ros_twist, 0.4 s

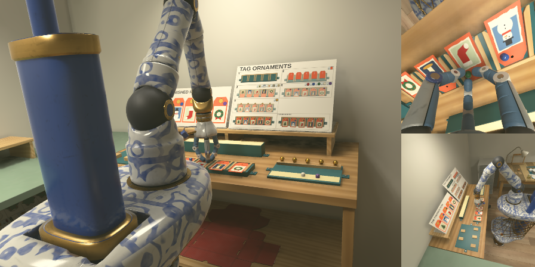R 453 68 884, 0 0 -100, 86 51 0, 16, tips 0 -15 145, 15 8 146, -14 8 146. Base. Camera -490 -428 1248, 85 47 -24, 46 -88 -9

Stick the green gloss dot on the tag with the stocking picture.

twist: {linear: {x: -0.002, y: 0.000, z: 0.018}, angular: {x: 0.00, y: 0.00, z: 0.00}}
gripper: {position: 0.022}
thumb: {thumb_x: 0.000, thumb_y: -0.004, thumb_z: 0.001}
index: {index_x: -0.003, index_y: -0.001, index_z: 0.000}
middle: {middle_x: 0.000, middle_y: 0.000, middle_z: 0.000}
cmd_vel: {linear: {x: 0.000, y: 0.000}, angular: {z: 0.000}}
